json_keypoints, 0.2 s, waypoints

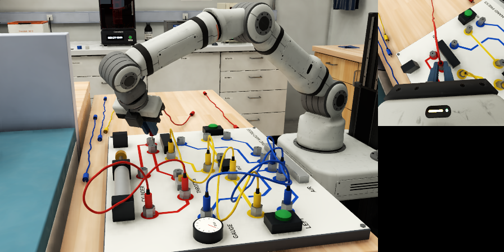R 624 137 88, -31 -55 -77, -86 50 -1, 12. Base. Camera 701 1074 402, -18 -93 -31, -98 19 0
{"arm": {"points": [662.0, 203.3, 180.5, 638.1, 129.4, 87.7, 610.6, 145.5, 87.5]}, "base": [0.0, 0.0, 0.000]}

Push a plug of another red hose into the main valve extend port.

{"arm": {"points": [661.5, 202.6, 172.9, 632.4, 131.8, 79.9, 615.1, 141.9, 79.8]}, "base": [0.6, 0.0, 0.000]}
